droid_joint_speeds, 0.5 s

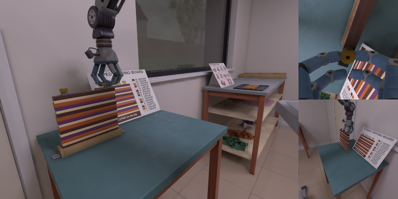R joints 10 46 82 0 52 -14, 826 -109 1056, -1 0 -100, 100 7 -1, 19, tips 18 -18 130, 18 17 131, -18 11 128, -18 -10 128. Torso joints 558. Base. Camera 385 331 1132, 48 -85 -23, -87 -49 -4

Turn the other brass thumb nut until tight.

[-0.02, -0.07, 0.15, 0.01, -0.08, 2.09, 0.97, 0.000, 0.002, 0.000, 0.000, -0.006, -0.004, 0.000, -0.008, -0.003, 0.000, 0.005, -0.003, 0.000, 0.000, 0.000, 0.000]
